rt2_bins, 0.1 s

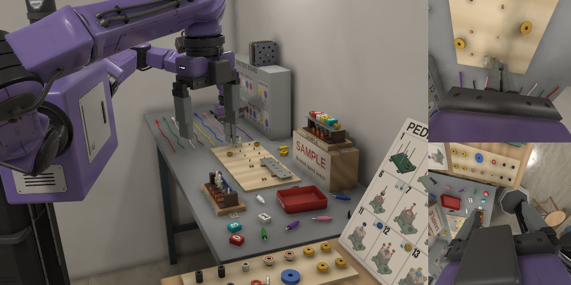R 410 -246 313, 1 0 -100, -76 -65 0, 94. L 448 423 42, 0 0 -100, -95 -30 0, 7. Base. Camera 441 -968 545, -3 94 -35, 100 1 -6

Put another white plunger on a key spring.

0 128 128 128 128 128 128 0 128 128 130 128 128 128 255 128 128 128
